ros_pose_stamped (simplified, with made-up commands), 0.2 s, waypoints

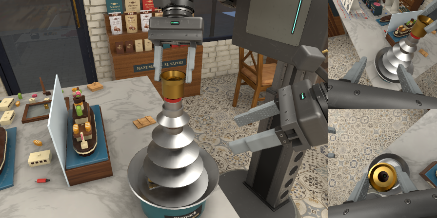R 590 127 405, 31 37 -88, 75 -66 -1, 56. L 568 313 368, 53 -62 -58, -76 -65 0, 68. Base. Camera 833 530 615, -41 -75 -53, -87 49 -2
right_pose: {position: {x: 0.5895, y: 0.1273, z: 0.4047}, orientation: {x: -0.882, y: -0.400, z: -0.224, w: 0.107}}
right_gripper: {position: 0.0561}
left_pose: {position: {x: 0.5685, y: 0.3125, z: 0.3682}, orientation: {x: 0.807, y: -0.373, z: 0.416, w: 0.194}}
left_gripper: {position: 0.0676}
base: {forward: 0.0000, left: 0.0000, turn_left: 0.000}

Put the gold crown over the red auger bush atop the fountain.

right_pose: {position: {x: 0.5890, y: 0.1269, z: 0.3965}, orientation: {x: -0.883, y: -0.400, z: -0.223, w: 0.107}}
right_gripper: {position: 0.0464}
